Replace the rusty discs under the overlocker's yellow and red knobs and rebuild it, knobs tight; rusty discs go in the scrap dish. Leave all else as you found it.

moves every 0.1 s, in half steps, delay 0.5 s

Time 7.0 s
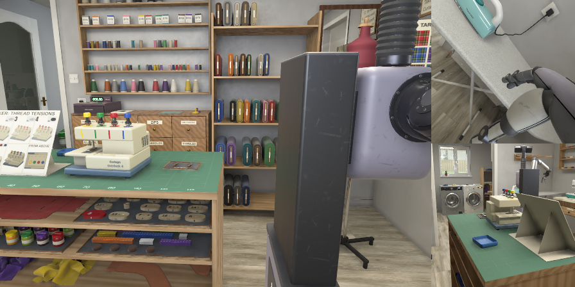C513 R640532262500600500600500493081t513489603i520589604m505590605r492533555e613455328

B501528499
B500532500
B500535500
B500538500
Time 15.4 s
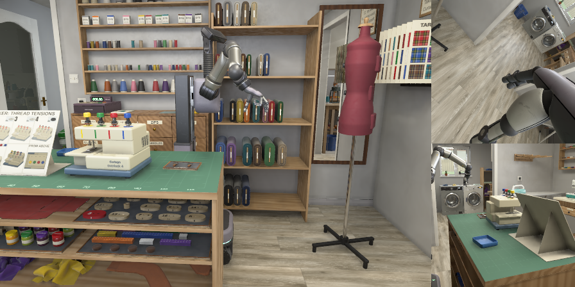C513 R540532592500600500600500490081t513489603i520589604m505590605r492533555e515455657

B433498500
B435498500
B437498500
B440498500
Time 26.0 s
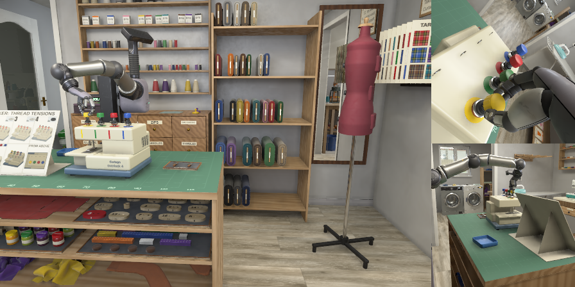C513 R356532564501600500599499484020t514523604i520557605m505556605r491536547e368484630

Rt499496500i500503500r500499504
Rr500499505
Rm500501500r500499504
R502498504500506500500r500499504e508504498
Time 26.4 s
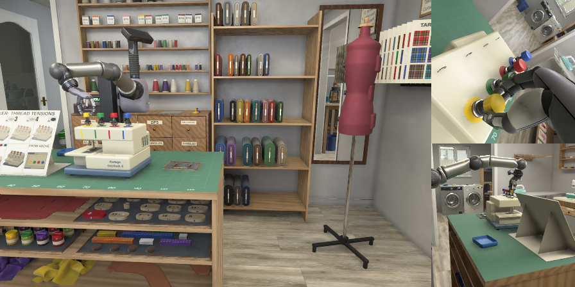C513 R356532564500600500600500491027t514519605i520559605m506559605r491536547e365486629

R502498504500516500500
R502498504500540500500
R504498503500574500500
R504498503500602500500
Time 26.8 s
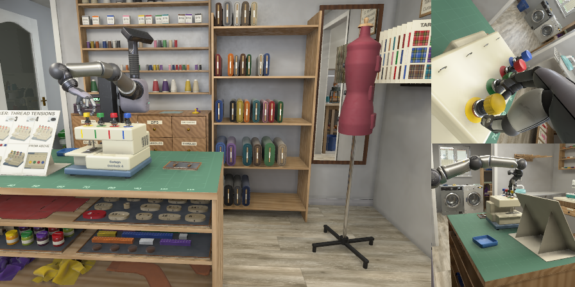C513 R356532564500600500600500491036t513515605i520563605m506563605r492534552e365486629

R505498504500620500500e601446542
R503498505500626500500
R503500505500628500500
R502500504500628500500e611500544
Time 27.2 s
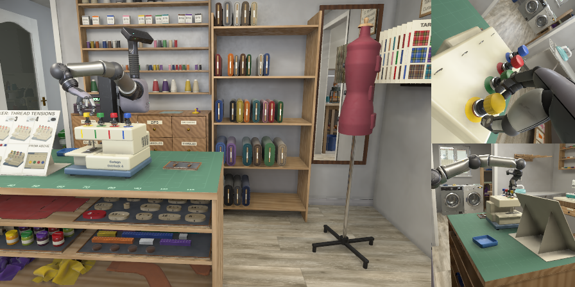C513 R356532564500600500597500477036t513515605i520563605m506564605r492534555e368485630

R502500504500628500500
R502498504500630500500
R501498502500630500500e598572523
R501498502498630501500
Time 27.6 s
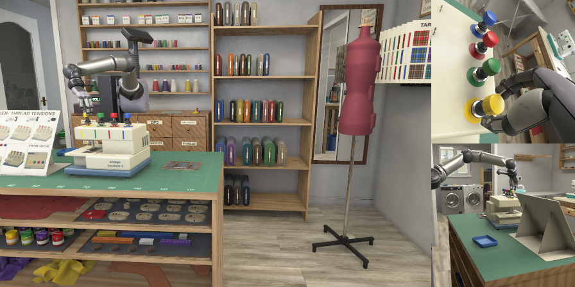C513 R356532564500600500561500421036t513515605i520563605m506564605r492534555e383475636

R500500500498628501500
R502500499498628501500e535614484
R500498500498630501500
R496498502498632501500
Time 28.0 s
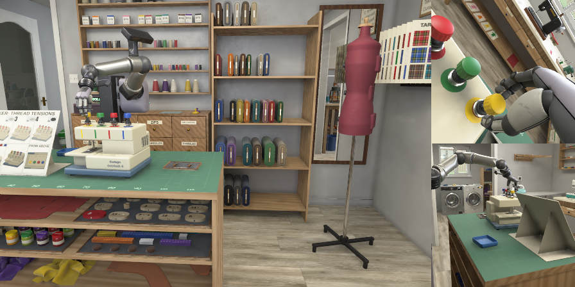C513 R357532564501600501490501401036t513515605i520563605m506564605r492534555e401477643

R497498504498632501500e443554446
R497498504498626501500t500506500i500495500m500495500
R497496504499608503500
R497498504501580502500t500505500i500495500m500495500
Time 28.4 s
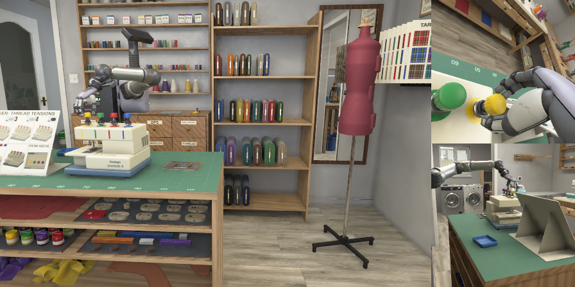C513 R357532564500600501426501433036t513515605i520563605m506564605r492534555e413493644

R498498505500548500500t500505500i500495500m500495500
Rt500503500i499499500m500498500
Rt501515496i499494498m499494498r500500499
Rt502525490i498489496m499489495r500500497
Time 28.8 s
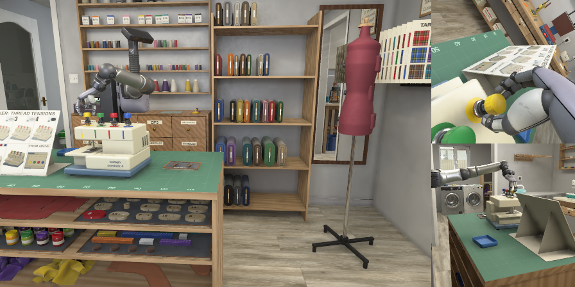C513 R357532564500600500400500501031t513517605i520561605m506561605r492534555e407504636

Rt502527489i498487495m499488494
R497496504500498500500t503528488i498486495m500486494r500500498
R498496505500480500500r500500498
R500496504500454500500m500487495r500500498e548510522
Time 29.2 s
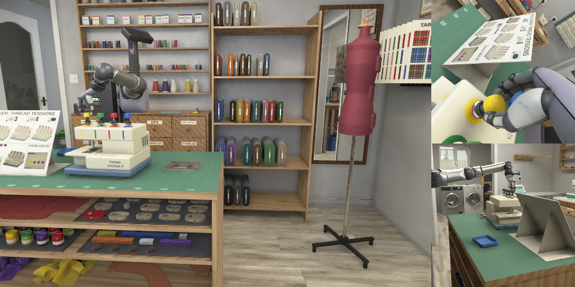C513 R357532564499600500404499529023t513521605i520557605m506557605r492534555e397503631

R500496504500418500500t502525489i498488496m499489495r500500498
R499496503500388500500t501522491i499490497m499490496r500500498
R499496503498368501500t500520493m500491497r500500498e575466558
R500496504498362501500t500519494i499491498r500501498
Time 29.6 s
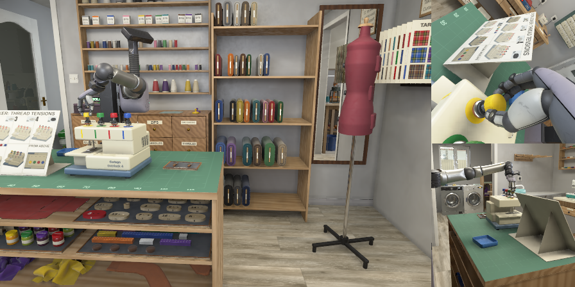C513 R357532564500600500404500528019t513524604i520555604m505556604r492534552e396503631

R499496503497362504500e519410542
R499496503497364504500t500517494i499492498m500492497r500501499e484390526
R499496503499364503500t500516495m499493497r500501499
R497496504499366503500t500515495i499493498e419394495
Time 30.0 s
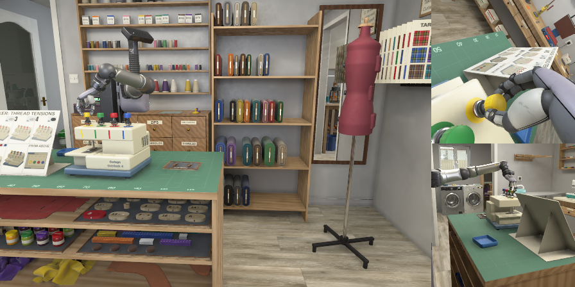C513 R357532564501600500402501481019t514524604i520555605m505556604r492534550e407503636

R497496504498364501500r500501499
R499496503498362501500t500517495i499492498m500492497e387444469
R498496501498358501500t500519493i499490497m500491496
R498496501497356499500t501521492m500490496e379502450
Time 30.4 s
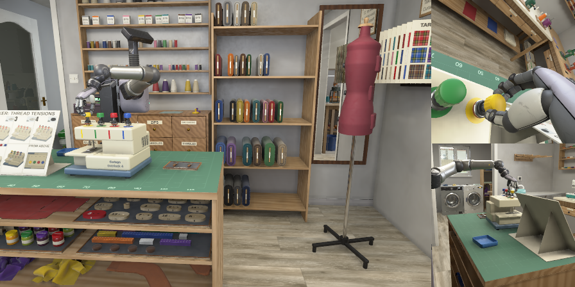C513 R357532564501600500446501416019t513524604i520555605m506556605r492535548e413490644

R499496503497356499500
R501496502497358499500t500521492e391560442
R501496502498370501500
R501496502498390501500t499519493i498491497m500492497
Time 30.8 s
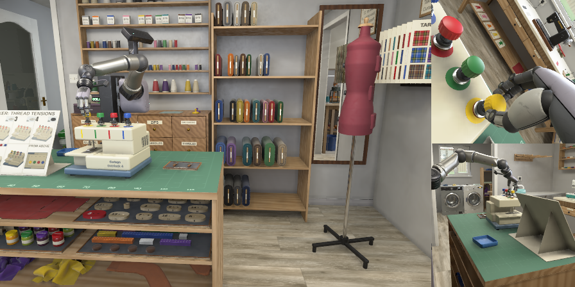C513 R357532564500600501521501402020t513523604i520555605m505556605r492536547e398474643

R502496504501422502500t499509498i499496499m500496499
Rt500499500i500499500m500499500
R502496504501482502500t500498500i500501500m500501500
Rt499497500i500502500m500503500
